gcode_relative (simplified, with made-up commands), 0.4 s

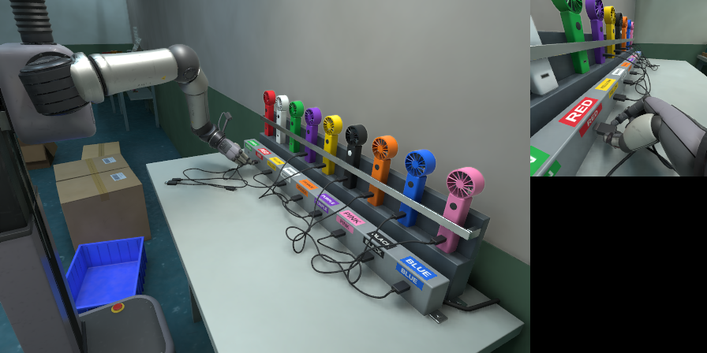R 566 -34 842, 74 -6 -67, -11 -99 -3, 6, tips 12 25 105, 13 51 106, 6 37 56, -8 35 50. Base. Camera 107 -941 1269, 45 78 -43, 87 -49 1

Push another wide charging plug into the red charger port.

G91 G1 X1.3 Y-1.1 Z0.5 A0.4 B0.2 C0.0 S0.0
M100 (thumb) -0.4 -3.2 1.1
M100 (index) -1.1 4.4 1.9
M100 (middle) 0.0 0.1 1.5
M100 (ring) 0.0 -1.0 1.4
